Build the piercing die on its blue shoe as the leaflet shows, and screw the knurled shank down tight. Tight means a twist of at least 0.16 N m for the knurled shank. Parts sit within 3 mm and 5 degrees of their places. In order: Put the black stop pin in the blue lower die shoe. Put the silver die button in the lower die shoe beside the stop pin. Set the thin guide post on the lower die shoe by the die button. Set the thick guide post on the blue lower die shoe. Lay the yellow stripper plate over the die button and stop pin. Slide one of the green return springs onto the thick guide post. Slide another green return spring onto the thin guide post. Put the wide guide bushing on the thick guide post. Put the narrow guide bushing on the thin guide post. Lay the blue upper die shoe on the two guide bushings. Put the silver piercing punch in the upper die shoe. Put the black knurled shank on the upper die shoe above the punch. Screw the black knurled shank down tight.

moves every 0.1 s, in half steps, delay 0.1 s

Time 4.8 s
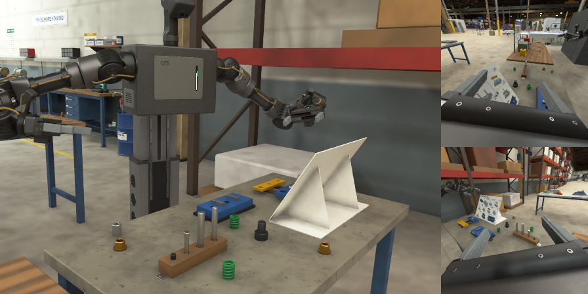C512 R404542505600507494495481402110e311527573 L571542591455516412415522547110e578552706

hold
B500500505
B500500518
R502500500 L500500502 B500500537
B500500553
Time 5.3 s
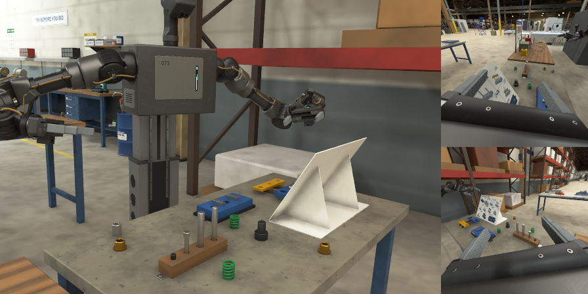C512 R409542504600507497498481402110e313527571 L573542595458516411413522545110e577552709

R506498502 L504502504 B500500564
L504500504 B500500569
B500500569
R500500500 B500500562
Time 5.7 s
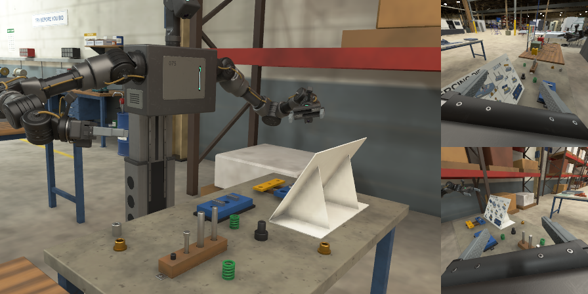C512 R439542501599507515516481403110e330527551 L583542621475516405407522528110e567551732

B500500551
B500500535
R496500498 L498500498 B500500517
L498500496
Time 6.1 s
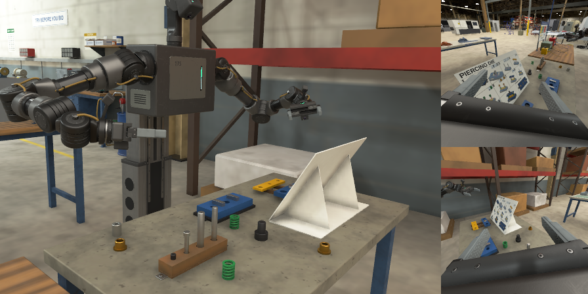C512 R459542502596507527528481406110e348527536 L587542639487516402404522517110e555551750

R494500498
hold
hold
L502500500
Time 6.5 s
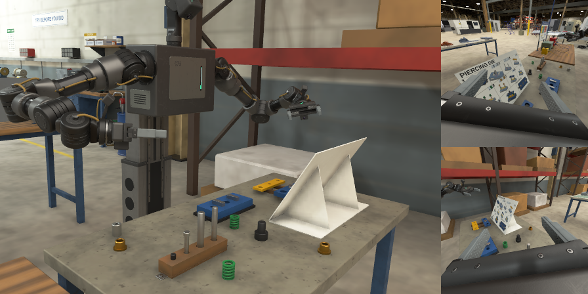C512 R459542502596507528529481406110e349527535 L587542640487516402404522516110e554552751

hold
hold
hold
hold
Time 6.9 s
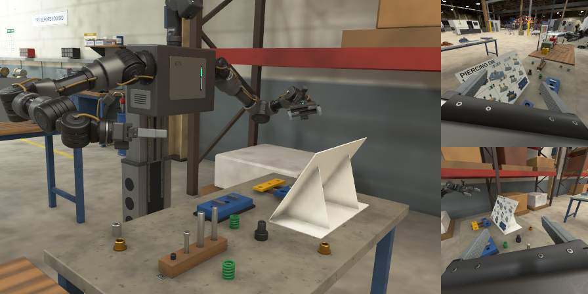C512 R459542502596507528529481406110e348527535 L587542640487516402404522516110e555552751

hold
R504516492498506502460
R507534484496512504460
R513556471492522506460
R514568465491530511500
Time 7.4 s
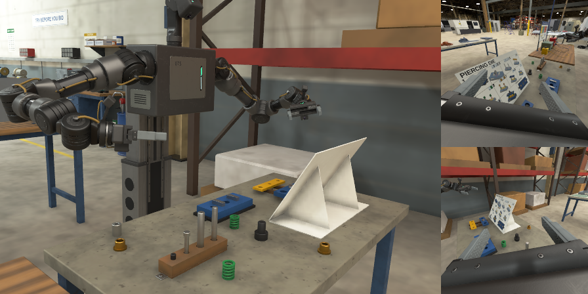C512 R459544501597508524526481405110e349528536 L587542640487516402404522516110e555552751

R514574461491536514460
R512570463491538516460
R512566465495538518470
R510562467497538520500
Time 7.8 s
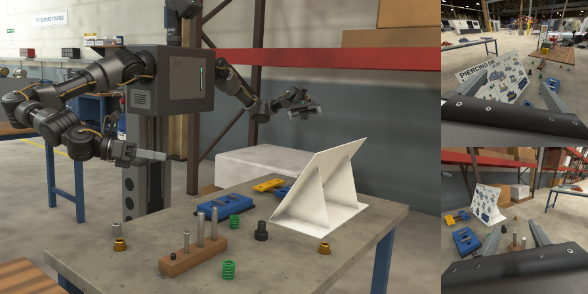C512 R462557494598517504508476403052e349532538 L587542639487516402404522516110e555552751

R508560468501538520500
R506558468503538520500
R504554470507538520500
R505554472509538520500
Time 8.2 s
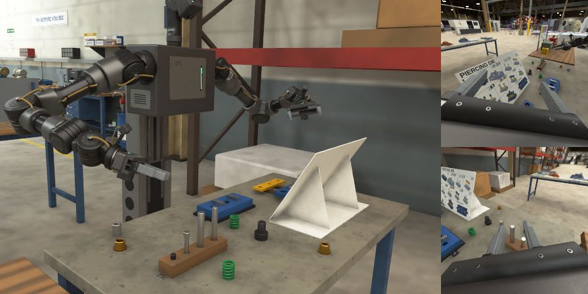C512 R464569488594529480487476404036e349537540 L587542640487516402404522516110e555552751

R505554474511538517500
R505554474515538517500
R505552474517536515500
R505552474519536511500
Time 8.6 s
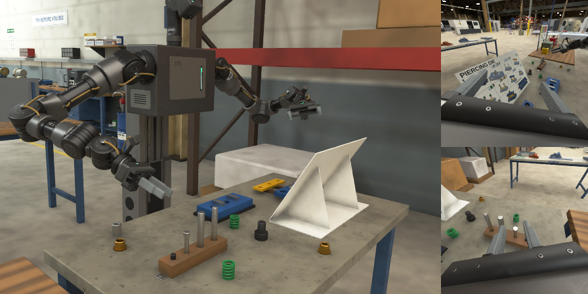C512 R465579483582542461466480408036e353542540 L587542640487516402404522516110e555552751

R505556474520536509500
R507556474520538507500
R509560472522536505500
R513564471522536503500
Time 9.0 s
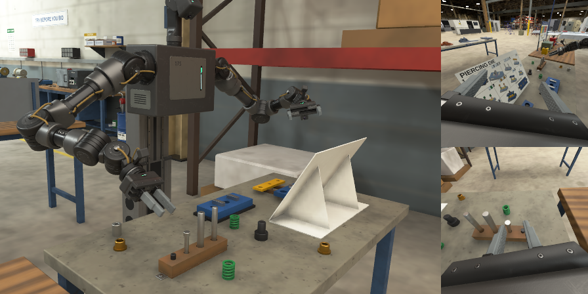C512 R466588478570551451449488415036e360549539 L587542640487516402404522516110e555552751

R514562469520532501500
R515560473516526499500
R513546479
R511532485504506500500
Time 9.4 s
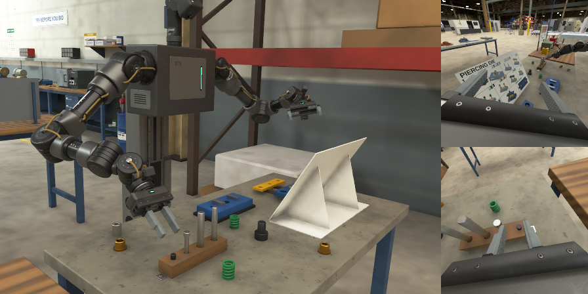C512 R469601472557560444430498428036e370558539 L587542640487516402404522516110e555552751

R508516492
hold
R500502500
R500500500
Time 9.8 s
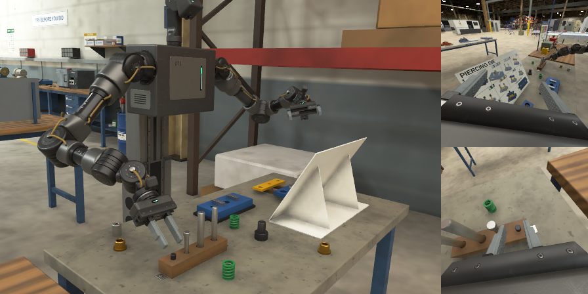C512 R470606470555561443429500430036e374561539 L587542640487516402404522516110e555552751

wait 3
R500510494500500498500
R499518490e510514507
R503526486
R507526486500500500488
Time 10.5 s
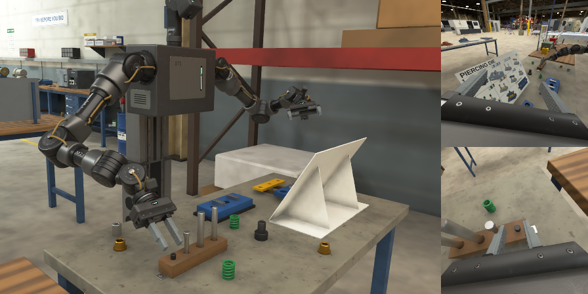C512 R470607469556561443429500430036e375562540 L587542640487516402404522516110e555552751

R509522488
R506516494
R504506498
hold
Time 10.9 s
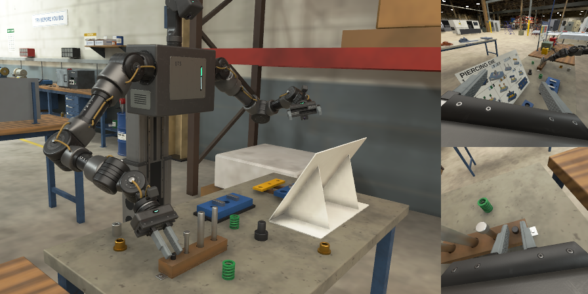C512 R472611467556561443429500430024e378564540 L587542639487516402404522516110e555552751

hold
R500500500500500500476
hold
hold
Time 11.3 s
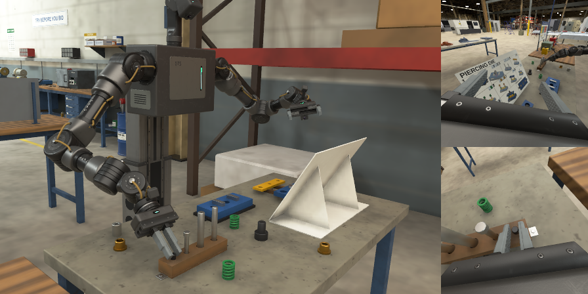C512 R472612467556561443429500430014e378564540 L587542640487516402404522516110e555552751

hold
R500498500
R500482500
R498464500
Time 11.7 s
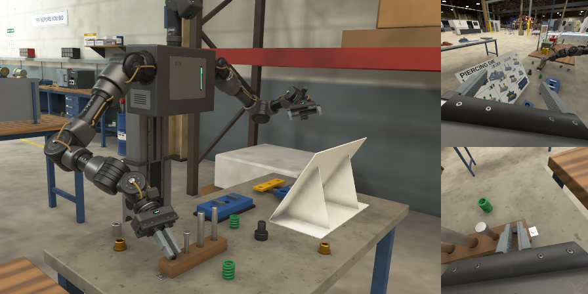C512 R472612467556561443429500430013e378564540 L587542640487516402404522516110e555552751

R496444508
R493440522500496500500
R485448555500490500500
R474466585500484500500e433472519
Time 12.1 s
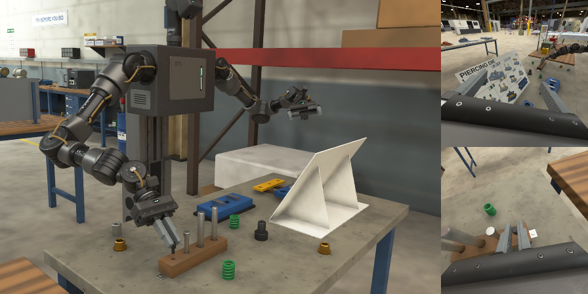C512 R471603468556560443429500430013e375560538 L587542639487516402404522516110e555552751

R470482614500480500500e424476534
R472492624500476500500e426478542
R485500631500472500500
R497502632500470500500
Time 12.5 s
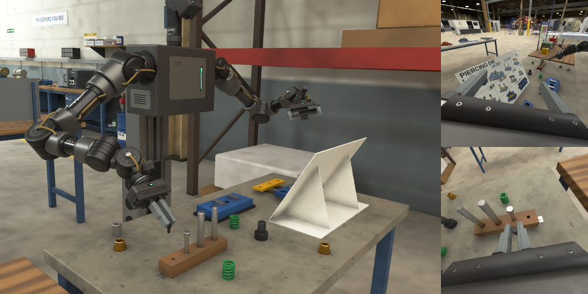C512 R467598484561561449436500423013e362556543 L587542640487516402404522516110e555552751

R509502634500468498500
R517502635502466498500
R523502635500464500500
R529502633500464500500
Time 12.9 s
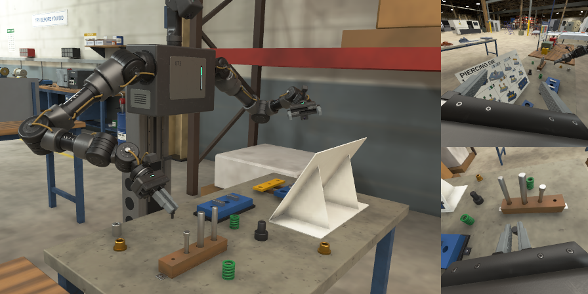C512 R467598509570560462452500412013e354554550 L587542640487516402404522516110e555551751

R535500630500464500500
R539502630502464500500
R545502628502466500500
R550502624500468500500
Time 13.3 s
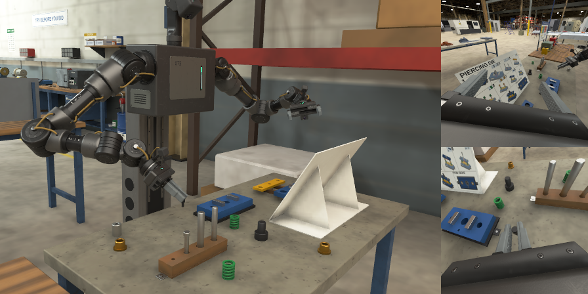C512 R473599537577560481476500403013e355558553 L587542640487516402404522516110e555551751

R558500621500468500500
R568500617500468500500
R578500606502472500500
R583504596500476500500
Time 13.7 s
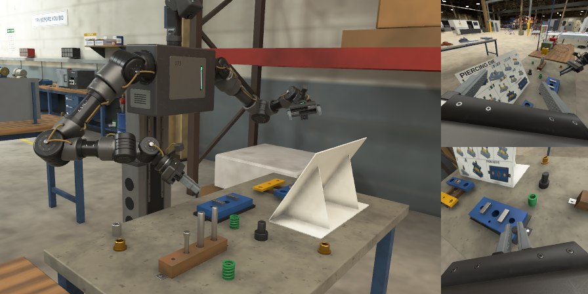C512 R484599560580560497497500400013e364568556 L587542640487516402404522516110e555551751

R578514582500480500500
R566524567500484500500
R540530542
R519530519
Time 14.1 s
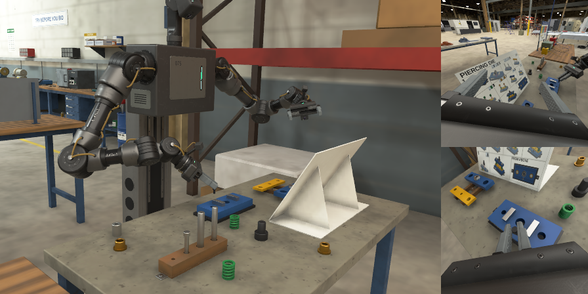C512 R498601576579560508510500401013e381579560 L587542640487516402404522516110e555551751

R502522504
R500510500
hold
hold
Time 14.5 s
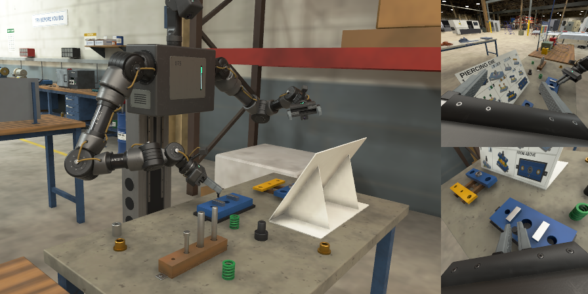C512 R501605579579560509512500401013e383581564 L587542640487516402404522516110e555551751

R500500500
hold
hold
R500502500
R500506500
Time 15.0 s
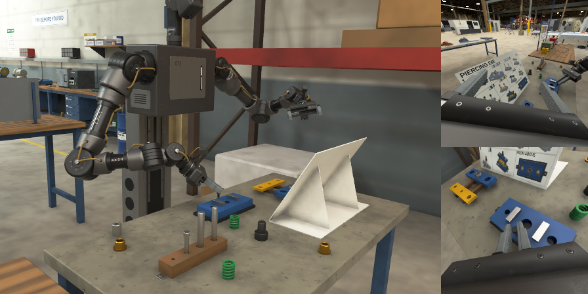C512 R501605578579560509512500401013e383581564 L587542640487516402404522516110e555551751

R500510500
R500510500
R500510500
R498512500
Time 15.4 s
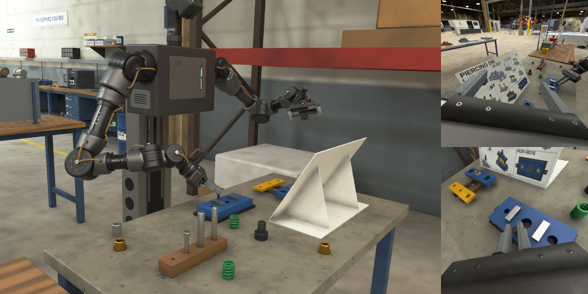C512 R501607578579560509512500401013e383582565 L587542640487516402404522516110e555551751

R498512500
R500512500
R500512500
R500512500
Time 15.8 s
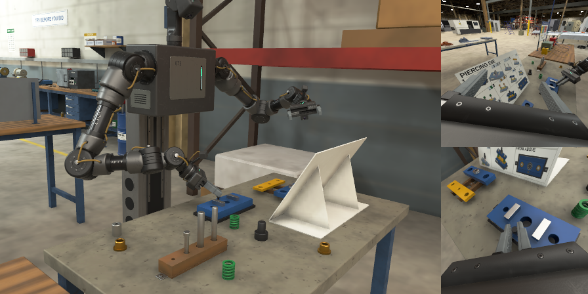C512 R501609578579560509512500401013e382582567 L587542640487516402404522516110e555551751

R498512500
R500512500
R500508500
R498506500
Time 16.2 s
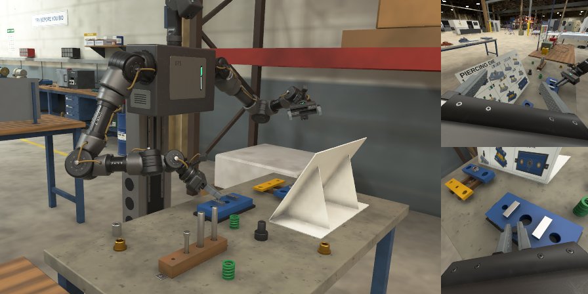C512 R501611578579560509512500401013e382583568 L587542640487516402404522516110e555551751

hold
hold
R500500500500500500500
hold
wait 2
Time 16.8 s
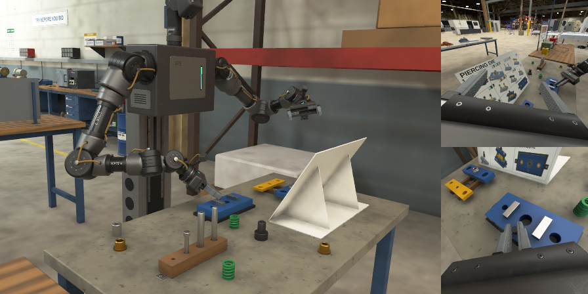C512 R501611578580559509511500401013e381583569 L587542640487516402404522516110e555551751

R500500500500500500513
hold
hold
hold
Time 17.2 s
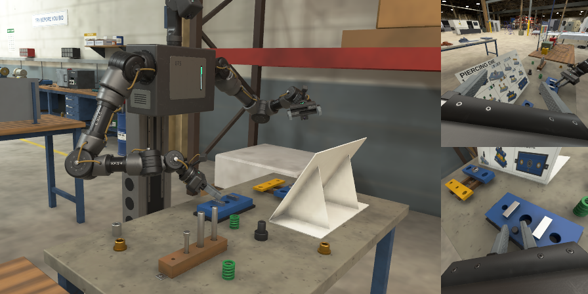C512 R501611578580560509511500401026e381583569 L587542640487516402404522516110e555551751

hold
R494488498500500502500
R484474497500500502524
R465460486500504502500
R447456473500510502500
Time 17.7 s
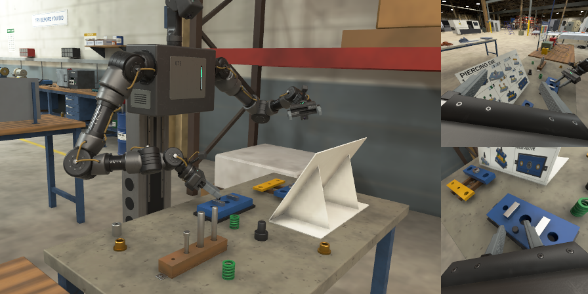C512 R499608578579560509511500401047e381582567 L587542640487516402404522516110e555551751

R426464456500520502500
R409478439500532500500
R404492433500540500500
R406496431498542500500
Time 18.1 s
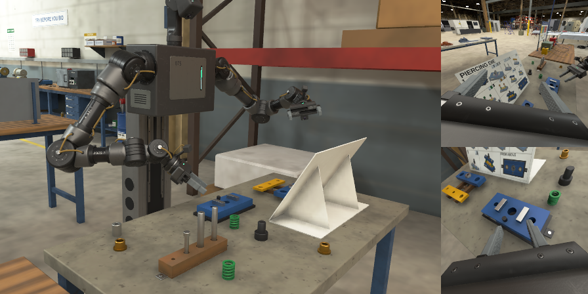C512 R487603571579561500500501400050e368575564 L587542639487516402404522516110e555551751

R413498434498544502500
R417498436498544502500
R421500438500544502500
R419500440500544502500
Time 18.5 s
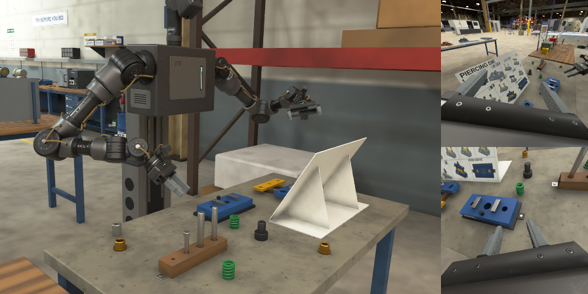C512 R469602557575562476470500405050e352568578 L587542640487516402404522516110e555551751

R419500440500546502500
R417500442498546502500
R419500442498546502500
R417500440500544502500
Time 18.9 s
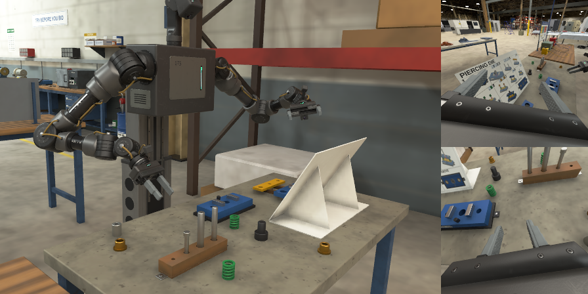C512 R454601546565562457445500417050e345565594 L587542640487516402404522516110e555551751

R413500438500544502500
R409502437500544502500
R404506433500544500500
R402508425500544500500
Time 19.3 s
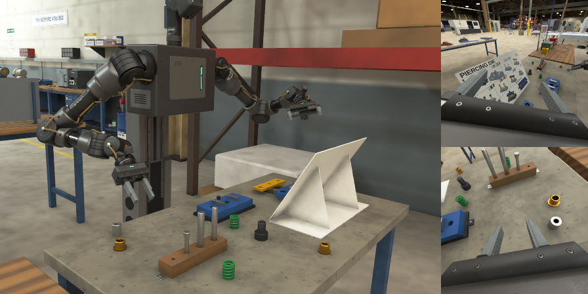C512 R438601535550563441424500435050e343562605 L587542640487516402404522516110e555551751

R414518426500536502500
R434526431500526502500
R461530448500516502500
R482526463
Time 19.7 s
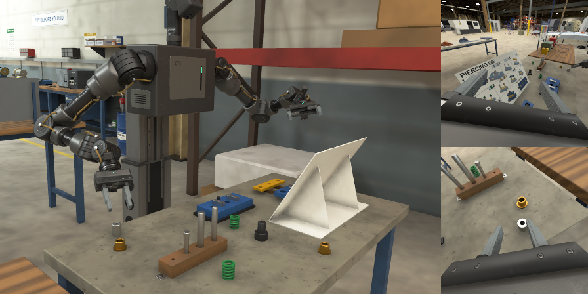C512 R424604524537564432413499451050e340559605 L587542640487516402404522516110e555551751

R497518482
hold
hold
R500502500
